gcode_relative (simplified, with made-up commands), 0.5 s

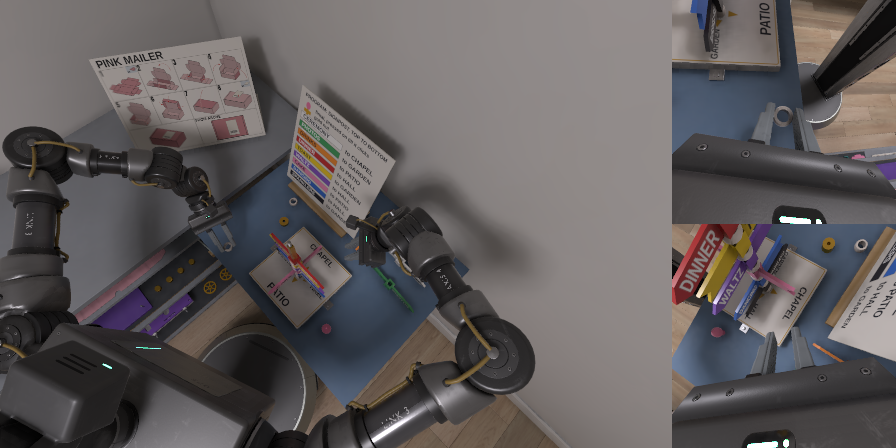R 517 -192 154, -18 47 -87, 93 36 0, 22. L 418 158 53, -42 -57 -71, -81 59 1, 26. Base. Camera 263 -248 961, 36 14 -92, 41 -91 2

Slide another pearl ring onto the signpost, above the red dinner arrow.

T2 G91 G1 X1.1 Y-60.3 Z90.4 A-0.1 B-0.3 C12.1 S1.5
